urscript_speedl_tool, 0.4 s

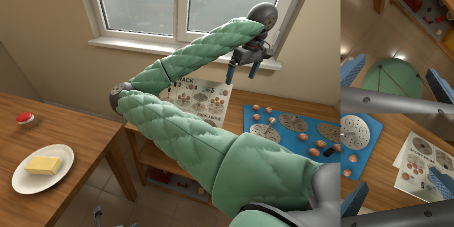R 286 317 555, 0 100 0, -92 0 -39, 110. L -196 747 132, 12 93 35, 97 -18 14, 110. Base. Camera 1438, 0 68 74, 100 0 0

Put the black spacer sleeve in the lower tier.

speedl(in_tool([0.017, -0.046, -0.007, 0.05, 0.00, 0.02]), a=5) # right
rq_move(0) # right
speedl(in_tool([0.000, 0.000, 0.000, 0.00, 0.00, 0.00]), a=5) # left
rq_move(0) # left
set_base([0.000, 0.000, 0.000])
